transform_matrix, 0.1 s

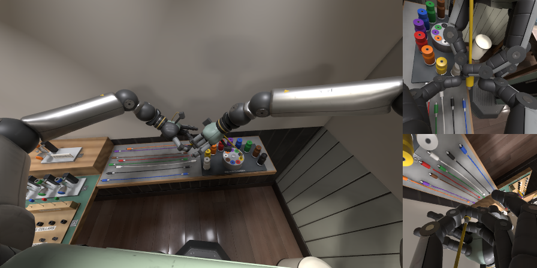R 505 63 1054, -3 68 -74, -91 29 30, 0, tips 0 -13 146, 23 41 147, 0 0 142, -23 -6 135. L 510 79 1045, -17 -78 -60, -97 2 25, 23, tips 0 21 129, 23 -103 129, 0 -19 131, -23 -101 130. Base. Camera 137 7 1513, 69 6 -72, 8 -100 0
right matrix: -0.415 -0.909 -0.027 0.505 -0.678 0.289 0.676 0.063 -0.607 0.299 -0.736 1.054; gripper: 0.000; thumb: 0.000 -0.013 0.146; index: 0.023 0.041 0.147; middle: 0.000 0.000 0.142; ring: -0.023 -0.006 0.135
left matrix: 0.182 -0.968 -0.172 0.510 -0.628 0.020 -0.778 0.079 0.756 0.250 -0.605 1.045; gripper: 0.023; thumb: 0.000 0.021 0.129; index: 0.023 -0.103 0.129; middle: 0.000 -0.019 0.131; ring: -0.023 -0.101 0.130
base: 0.000 0.000 0.000

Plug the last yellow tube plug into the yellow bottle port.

right matrix: -0.409 -0.912 -0.024 0.505 -0.690 0.291 0.663 0.064 -0.598 0.288 -0.748 1.055; thumb: 0.000 -0.010 0.145; middle: 0.000 -0.004 0.140; ring: -0.023 -0.010 0.135
left matrix: 0.182 -0.968 -0.172 0.510 -0.628 0.020 -0.778 0.080 0.756 0.249 -0.605 1.045; gripper: 0.022; thumb: 0.000 0.020 0.129; middle: 0.000 -0.020 0.131; ring: -0.023 -0.103 0.129
